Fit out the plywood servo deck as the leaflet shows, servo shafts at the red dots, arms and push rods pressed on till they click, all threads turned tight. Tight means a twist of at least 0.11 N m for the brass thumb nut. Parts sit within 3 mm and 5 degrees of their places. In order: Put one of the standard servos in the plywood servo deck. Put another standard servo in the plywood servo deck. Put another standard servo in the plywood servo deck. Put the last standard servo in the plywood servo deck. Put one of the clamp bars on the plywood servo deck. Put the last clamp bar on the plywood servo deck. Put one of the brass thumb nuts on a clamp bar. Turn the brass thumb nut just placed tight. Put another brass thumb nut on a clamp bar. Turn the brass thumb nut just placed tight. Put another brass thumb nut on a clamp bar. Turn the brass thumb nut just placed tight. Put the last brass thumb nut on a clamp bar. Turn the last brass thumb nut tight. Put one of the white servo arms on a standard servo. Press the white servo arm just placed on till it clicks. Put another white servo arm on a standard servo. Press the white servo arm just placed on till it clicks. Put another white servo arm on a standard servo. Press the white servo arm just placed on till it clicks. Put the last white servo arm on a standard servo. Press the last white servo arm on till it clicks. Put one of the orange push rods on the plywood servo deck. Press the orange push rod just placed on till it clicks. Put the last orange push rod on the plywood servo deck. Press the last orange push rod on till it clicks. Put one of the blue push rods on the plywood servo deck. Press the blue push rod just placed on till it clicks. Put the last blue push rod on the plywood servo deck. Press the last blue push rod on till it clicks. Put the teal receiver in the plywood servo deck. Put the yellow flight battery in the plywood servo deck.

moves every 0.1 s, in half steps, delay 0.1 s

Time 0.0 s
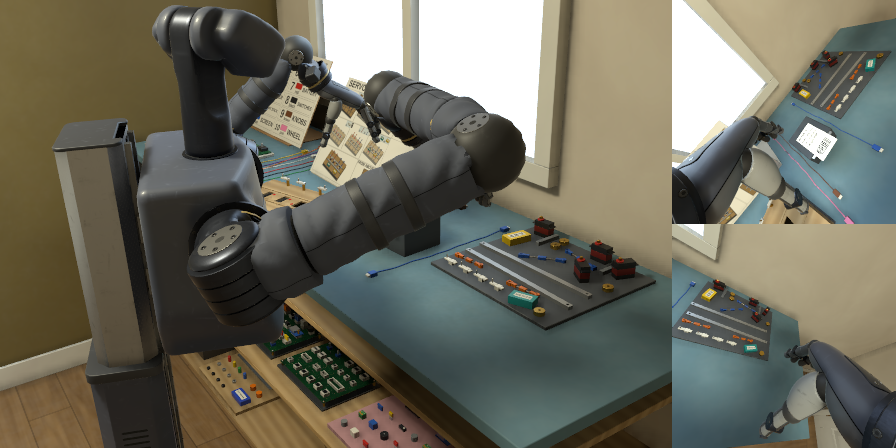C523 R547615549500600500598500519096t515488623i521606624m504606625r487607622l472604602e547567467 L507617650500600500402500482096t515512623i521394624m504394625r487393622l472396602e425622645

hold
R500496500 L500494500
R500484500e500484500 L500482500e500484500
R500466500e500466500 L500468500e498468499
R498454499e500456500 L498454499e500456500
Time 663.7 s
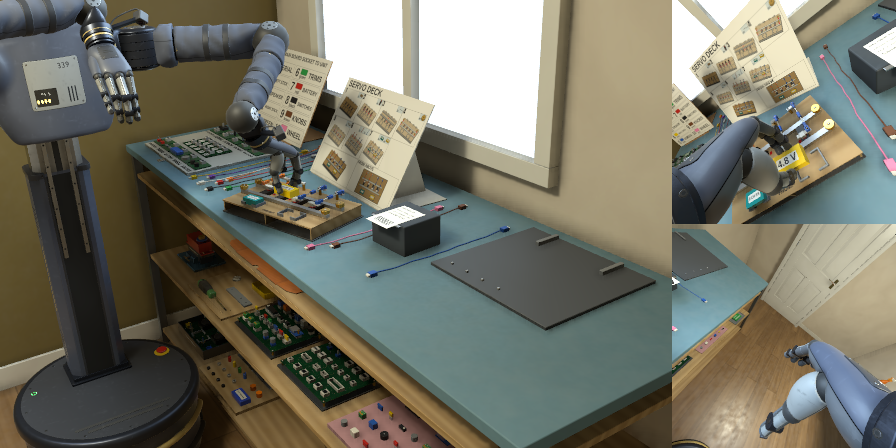C523 R392590631500600499552500414096t515488623i521606624m504606625r487607622l472604602e315542603 L468654680500600500432500427026t514474624i524433626m506432625r489457556l478458551e460575734

L508524495t503488497
L504528498
L501528498
L500526500
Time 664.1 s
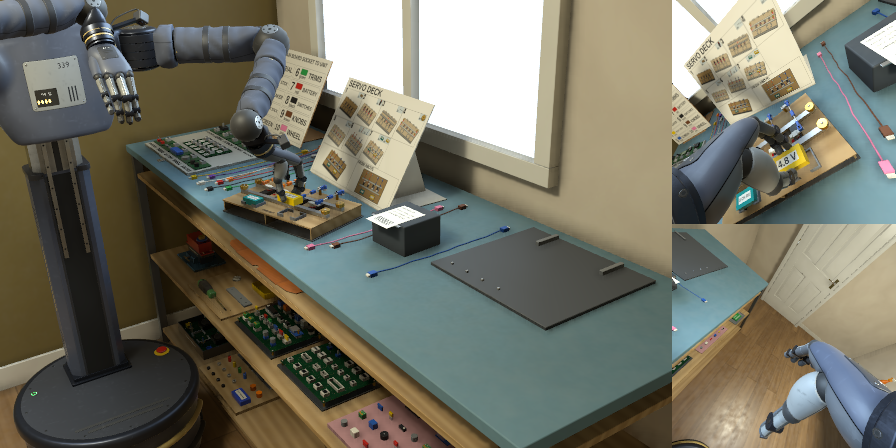C523 R392590631500600499552500414096t515488623i521606624m504606625r487607622l472604602e315542603 L470659679500600500433500426026t515474624i524433626m506432625r489457556l478458551e460577731

L498518499
L497510501
L499504502
hold
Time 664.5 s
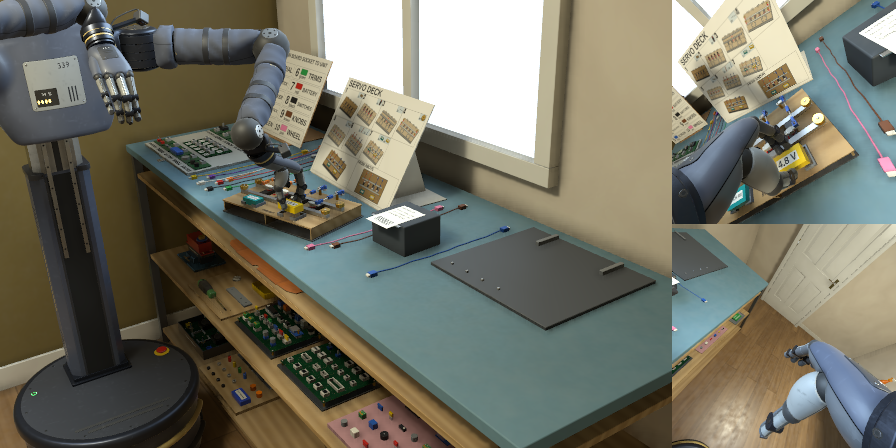C523 R392590631500600499552500414096t515488623i521606624m504606625r487607622l472604602e315542603 L469663679500600500433500426026t515474624i524433626m506432625r489457556l478458551e460578730

hold
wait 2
L499500497499498497500
L499504497
L499508497499498497500
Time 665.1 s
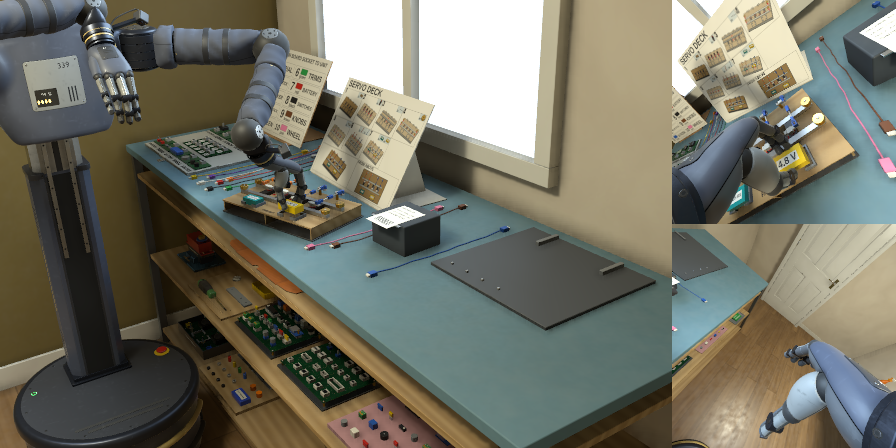C523 R392590631500600499552500414096t515488623i521606624m504606625r487607622l472604602e315542603 L470663679501600499433500426026t515474624i524433626m506432625r489457556l478458551e460579730

L498510499
L498510499t501488497
L500510500
L500508500
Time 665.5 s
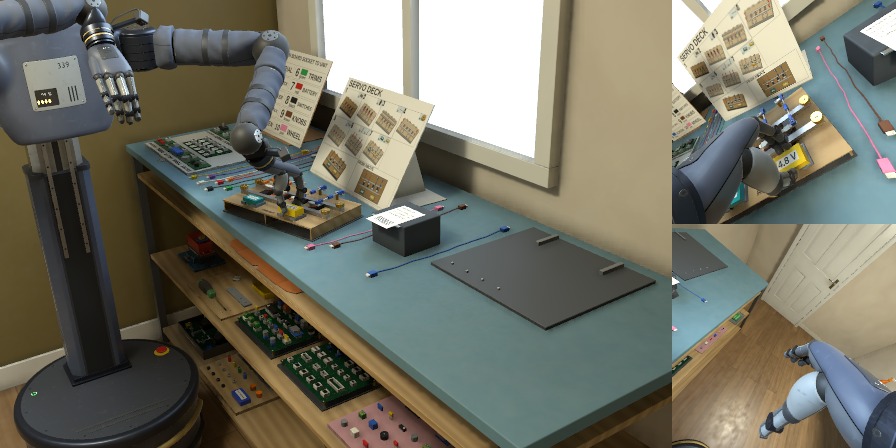C523 R392590631500600499552500414096t515488623i521606624m504606625r487607622l472604602e315542603 L469665678502600499434501425026t515474624i524433626m506432625r489457556l478458551e460580728

L500510500
L500510500500500500500
hold
hold
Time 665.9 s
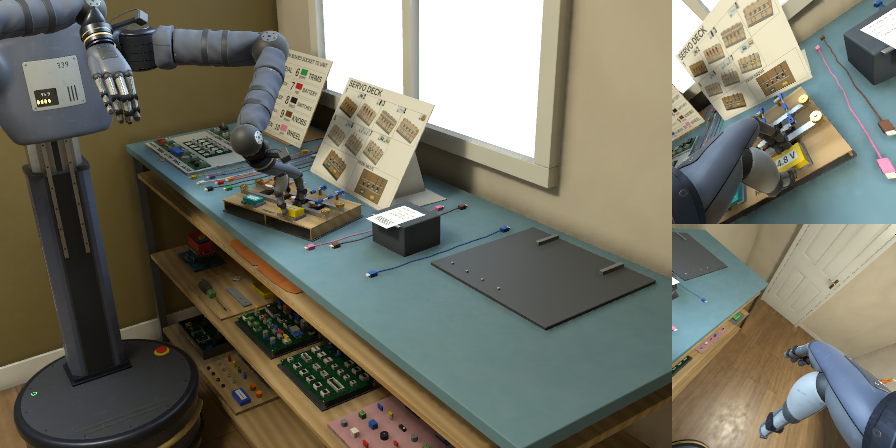C523 R392590631500600499552500414096t515488623i521606624m504606625r487607622l472604602e315542603 L470666678502600499434500425026t515473624i524433626m506432625r489457556l478458551e460580728

hold
hold
L498502499
L498498499
L500494500
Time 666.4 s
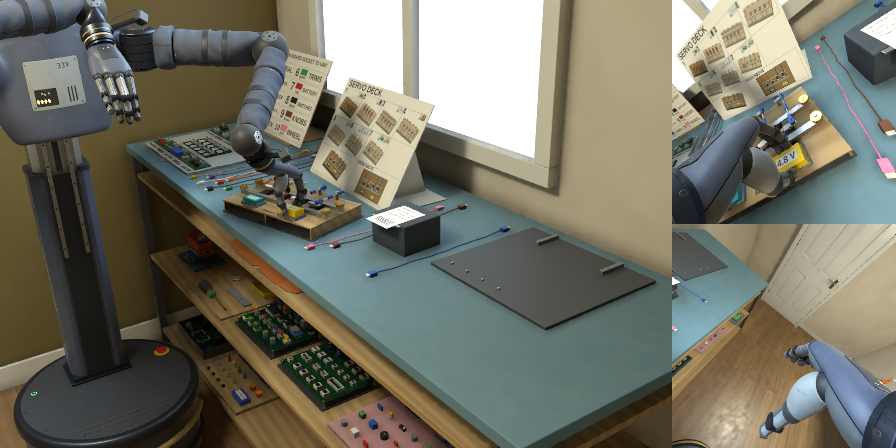C523 R392590631500600499552500414096t515488623i521606624m504606625r487607622l472604602e315542603 L469666678502600499434500425026t515473624i524432626m506432625r489457556l478458551e460580728

L500488500
L500486500
L498488499
hold
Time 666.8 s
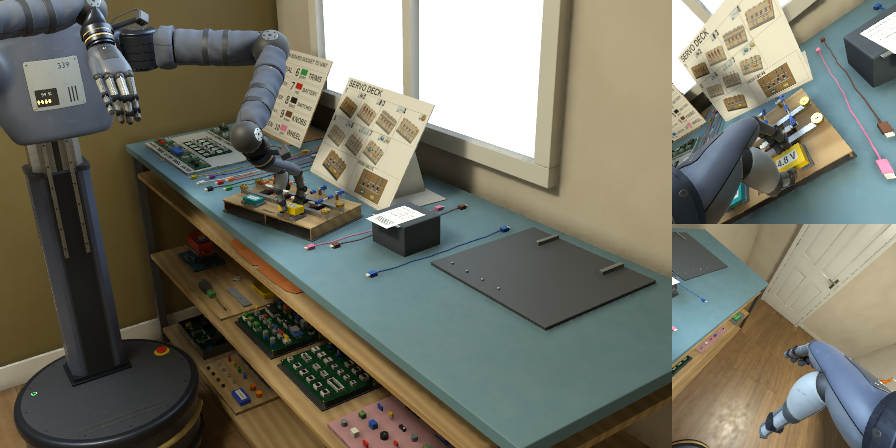C523 R392590631500600499552500414096t515488623i521606624m504606625r487607622l472604602e315542603 L470664678502600499434500425026t515474624i524433626m506432625r489457556l478458551e460579729

hold
hold
hold
Lt500489498
hold
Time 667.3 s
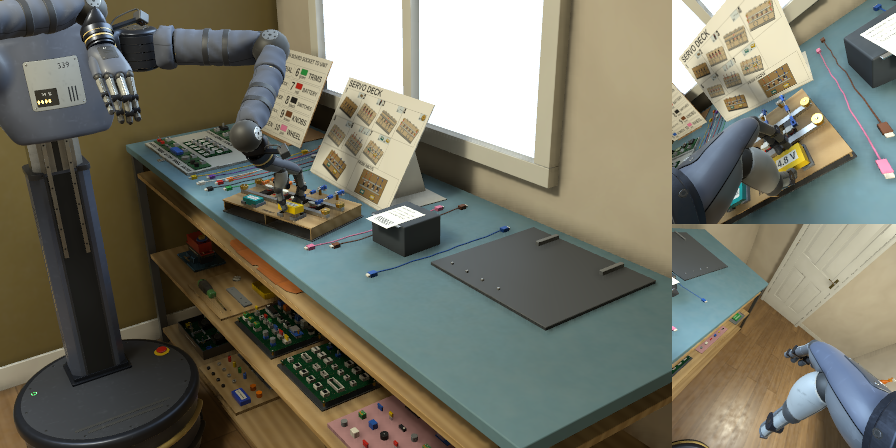C523 R392590631500600499552500414096t515488623i521606624m504606625r487607622l472604602e315542603 L469664678502600499434500425026t515474624i524433626m506432625r489457556l478458551e460579729

hold
L499500502502500497500
L498500499506500494500
L497500498507500492500e500496477
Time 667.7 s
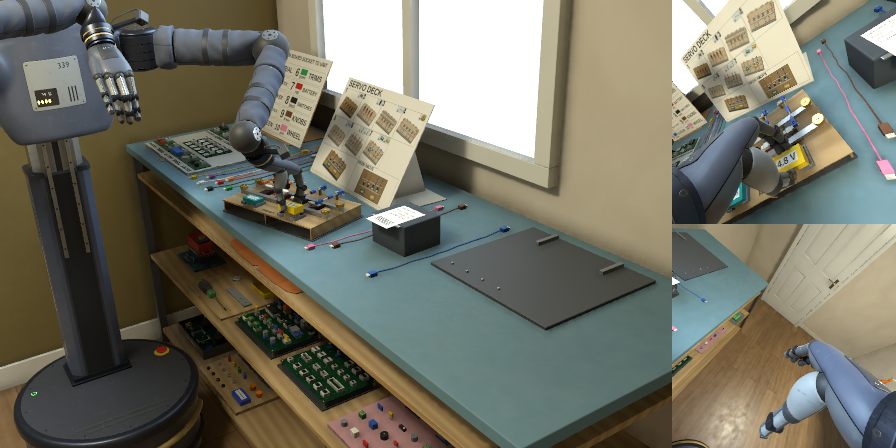C523 R392590631500600499552500414096t515488623i521606624m504606625r487607622l472604602e315542603 L469664678504600500434502425026t514474624i524433626m506432625r489457556l478458551e460579729

L497502498507500492500
L498500499
hold
Lt502488497
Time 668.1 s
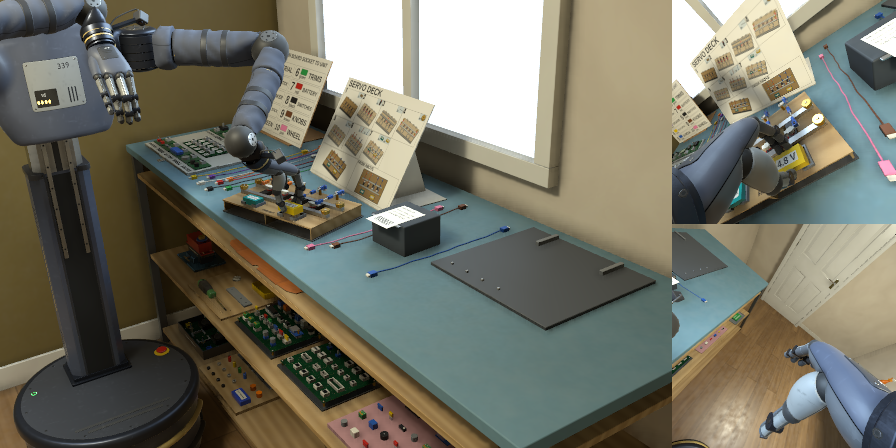C523 R392590631500600499552500414096t515488623i521606624m504606625r487607622l472604602e315542603 L469664678507600504434508425026t514474624i524433626m506432625r489457556l478458551e460579725

hold
hold
L500500500499498502500
L502502501498496503500
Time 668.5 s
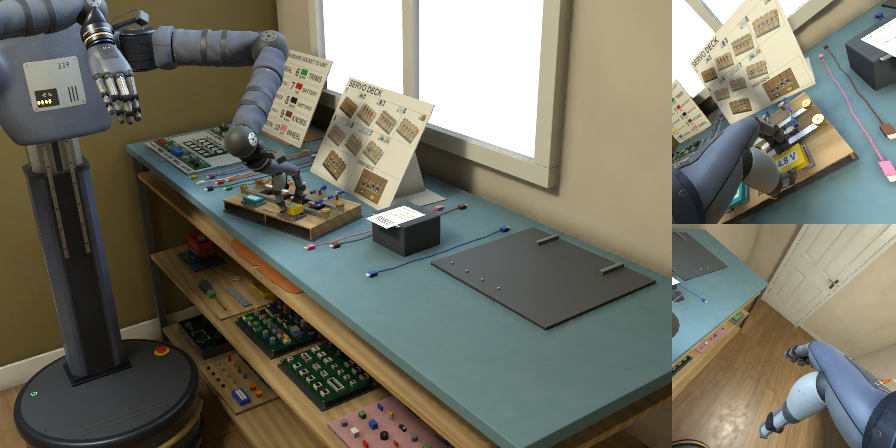C523 R392590631500600499552500414096t515488623i521606624m504606625r487607622l472604602e315542603 L469664678507600504434508425026t514474624i524433626m506432625r489457556l478458551e460579725

L503504502498494503500
L502506501497494501500
L500508500
L500510500
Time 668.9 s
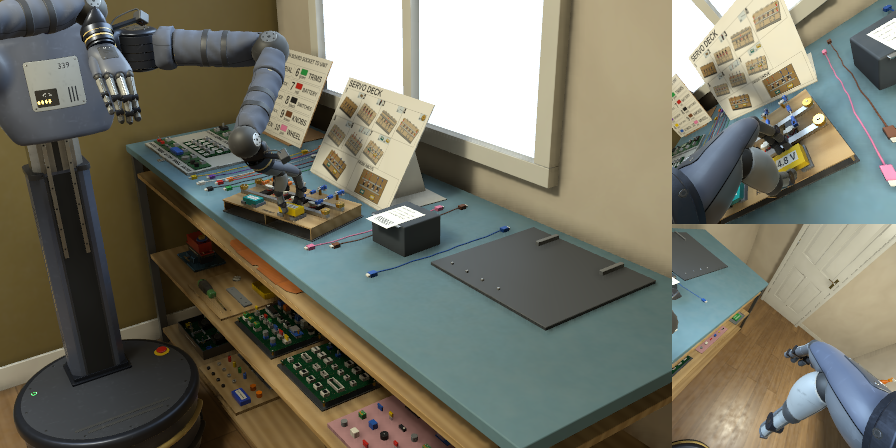C523 R392590631500600499552500414096t515488623i521606624m504606625r487607622l472604602e315542603 L470665678506600502437505422026t514474624i524433626m506432625r489457556l478458551e460579725

L500510500
L500508500
hold
hold
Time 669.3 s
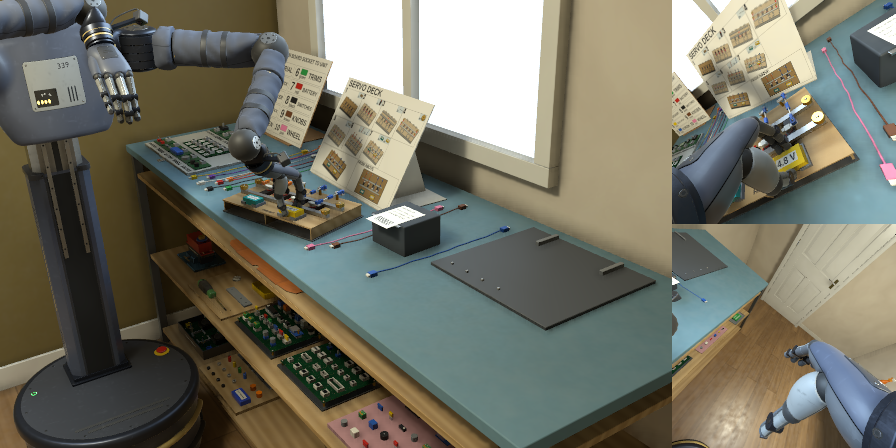C523 R392590631500600499552500414096t515488623i521606624m504606625r487607622l472604602e315542603 L470667678506600502437505422026t514474624i524434626m506432625r489457556l478458551e460580725

hold
Lt503488497
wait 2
Lt501494499i500504499m500502500
Lt499500500i500501500m500500501
Lt500502500i500498500m500498500
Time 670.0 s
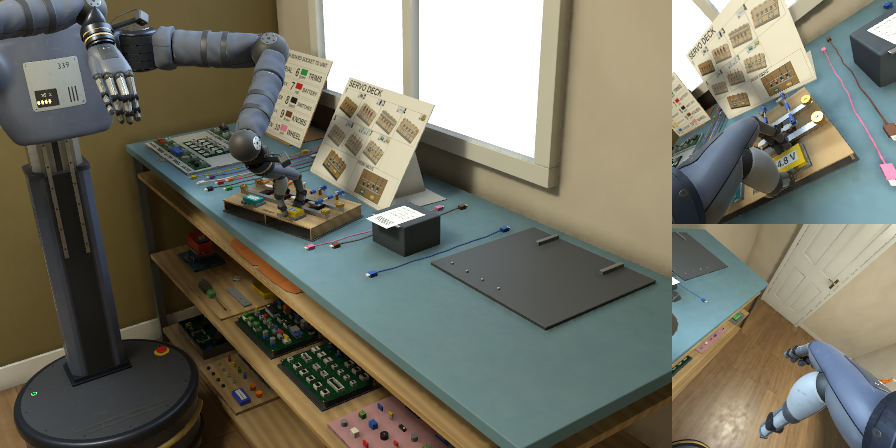C523 R392590631500600499552500414096t515488623i521606624m504606625r487607622l472604602e315542603 L470667678506600502437505422026t514475624i524433626m506432624r489457556l478458551e460580725

Lt500502500i500497500m500497500
Lt500503500i500496500m500496500
Lt501505500i500492500m500494500r500501502l500501501
Li500494500m500496500r500500504l501503503
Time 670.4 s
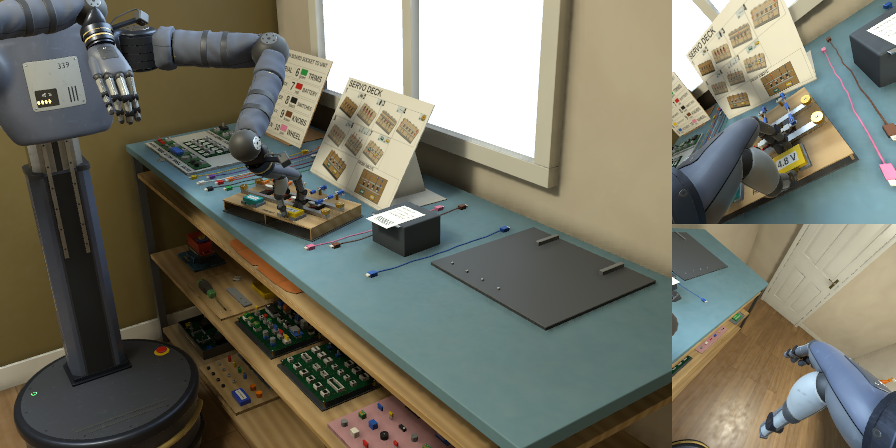C523 R392590631500600499552500414096t515488623i521606624m504606625r487607622l472604602e315542603 L470667678506600502437505422032t514477624i524431626m506429625r489457556l478458551e460580725

Lr500501504l500501504
Lr501503504l501502504
Lr501502504l501501506
Lr500501505
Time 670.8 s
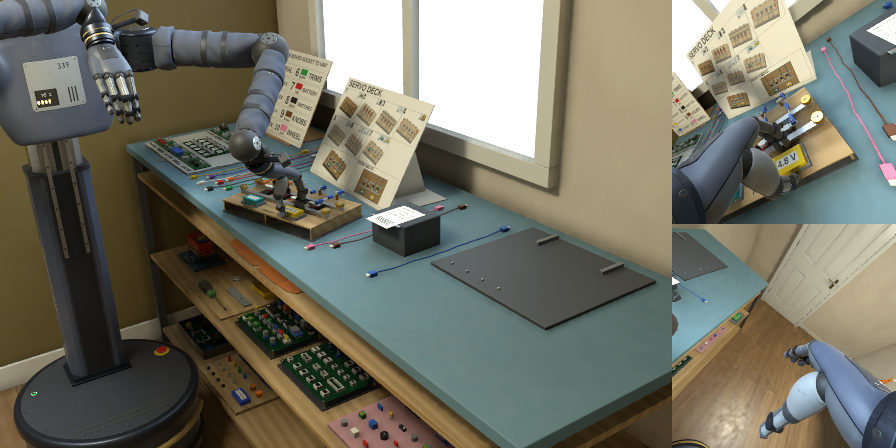C523 R392590631500600499552500414096t515488623i521606624m504606625r487607622l472604602e315542603 L470667678506600502437505422041t515481624i524425626m506425625r490459560l478460555e460580725

hold
hold
L500494500498500503500r500500501
L500486500499500506500r500500501
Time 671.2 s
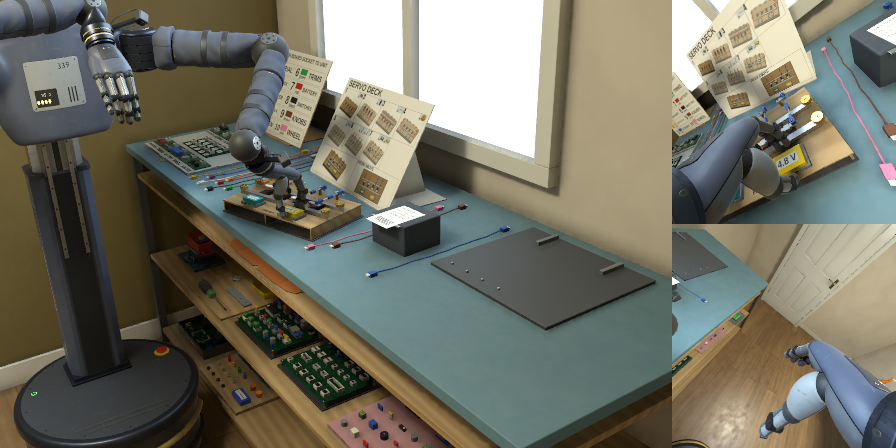C523 R392590631500600499552500414096t515488623i521606624m504606625r487607622l472604602e315542603 L470667678506600502437505422041t515482624i524425626m506425625r490460565l479461559e460580725

L501470498499500506500
L499456495497500505500
L496438484498500503500
L493426470500500504500
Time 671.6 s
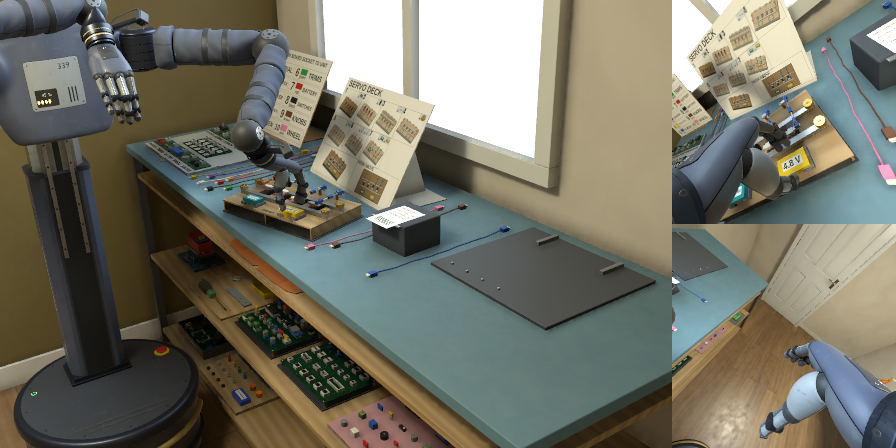C523 R392590631500600499552500414096t515488623i521606624m504606625r487607622l472604602e315542603 L470661678502600500437501422041t515482624i524425626m506425625r490460566l479461559e460578728

L488422451e498470468
L485422437500500500500e497468454
L485428432e495472443
L485440440e493476449
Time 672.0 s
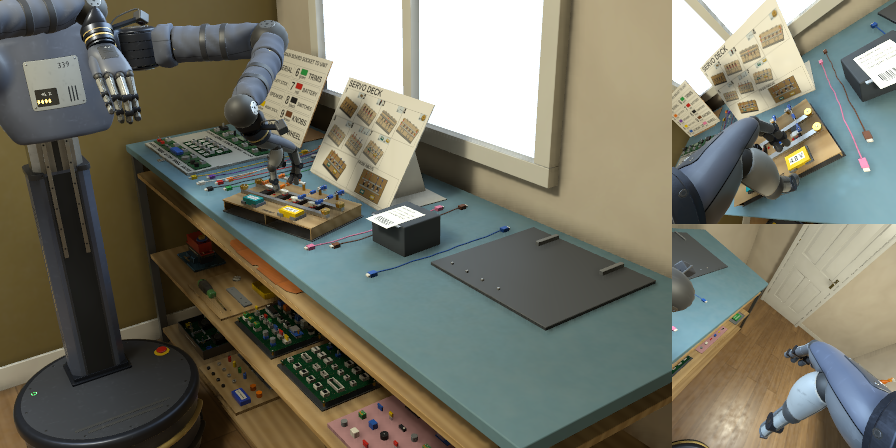C523 R392590631500600499552500414096t515488623i521606624m504606625r487607622l472604602e315542603 L467645668500600500437500422041t515482624i524425626m506425625r490460566l479461559e460572723

L489458456e493476458
L493474473e493474473
L497486486e495478485
Le499494495
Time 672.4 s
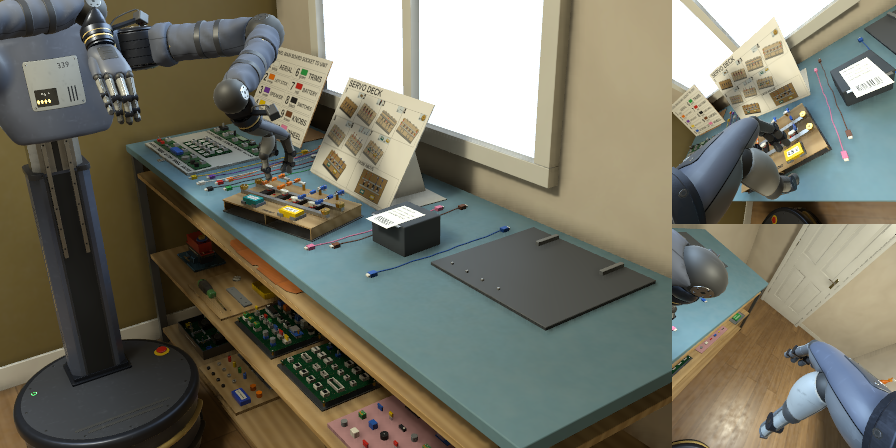C523 R392590631500600499552500414096t515488623i521606624m504606625r487607622l472604602e315542603 L465635658500600500437500422041t515482624i524425626m506425625r490460566l479461559e459567714

hold
hold
hold
hold
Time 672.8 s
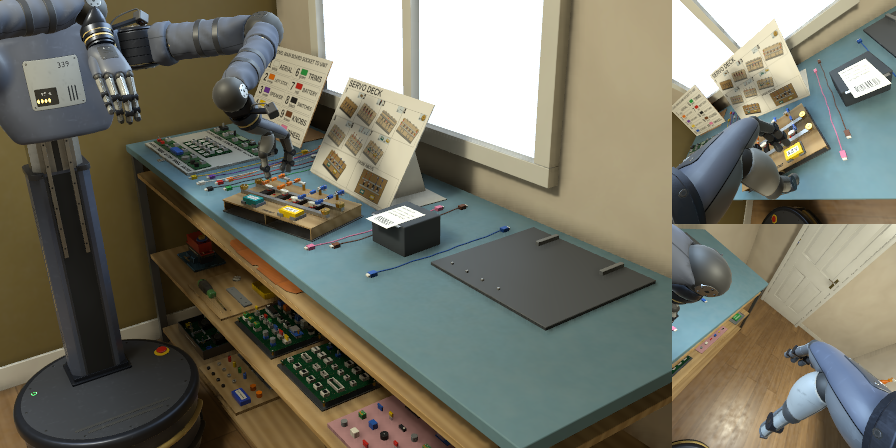C523 R392590631500600499552500414096t515488623i521606624m504606625r487607622l472604602e315542603 L465635657500600500437500422041t515482624i524425626m506425625r490460566l479461559e458566713

hold
hold
hold
hold
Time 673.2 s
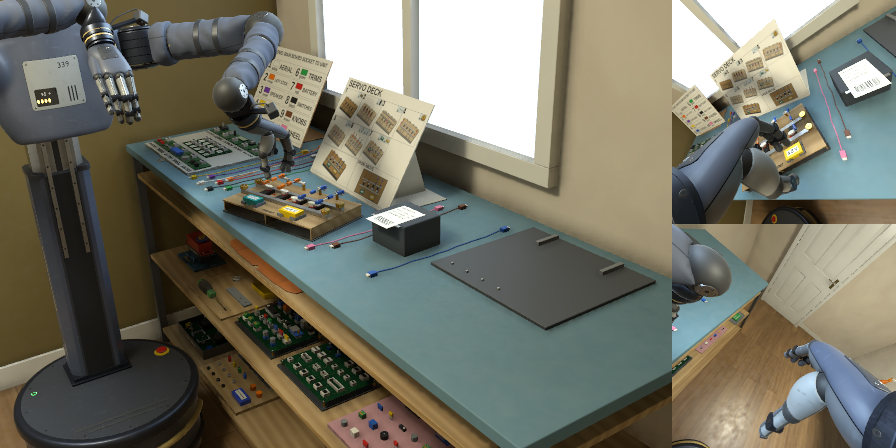C523 R392590631500600499552500414096t515488623i521606624m504606625r487607622l472604602e315542603 L465635657500600500437500422041t515482624i524425626m506425625r490460566l479461559e458566713

hold
hold
hold
hold
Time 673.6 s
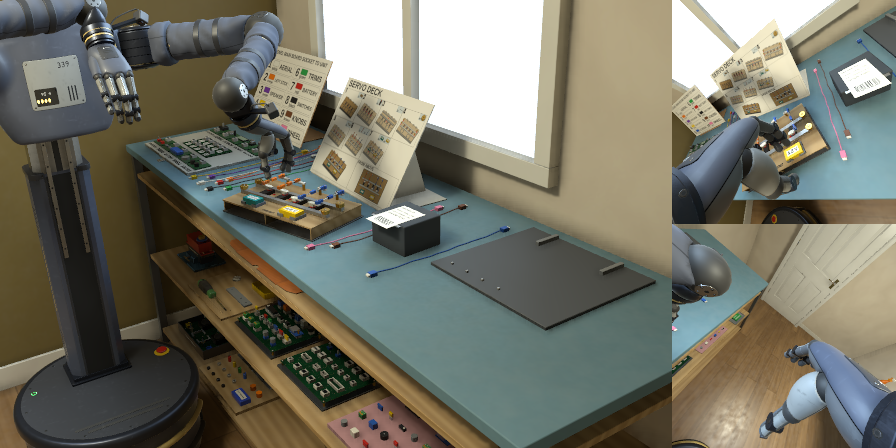C523 R392590631500600499552500414096t515488623i521606624m504606625r487607622l472604602e315542603 L465635657500600500437500422041t515482624i524425626m506425625r490460566l479461559e458566713

done
